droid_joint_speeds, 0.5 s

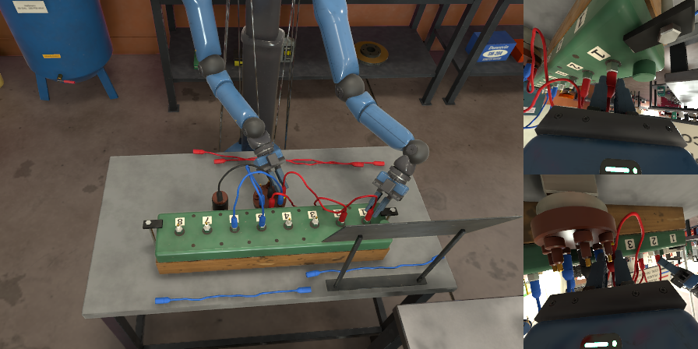R joints -41 12 77 0 -29 1, 543 184 943, 66 57 -50, -64 77 2, 18. L joints 41 32 63 42 -84 -76, 606 479 988, 57 -39 -72, 57 82 1, 18. Torso joints 777. Base. Camera 1343 201 2038, -61 -7 -79, -17 98 5

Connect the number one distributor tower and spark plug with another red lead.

[-0.02, -0.08, 0.33, -0.02, -0.23, 0.03, 0.65, 0.00, -0.12, 0.39, -0.02, -0.18, 0.16, 0.70, 0.000, 0.000, 0.000, 0.000]
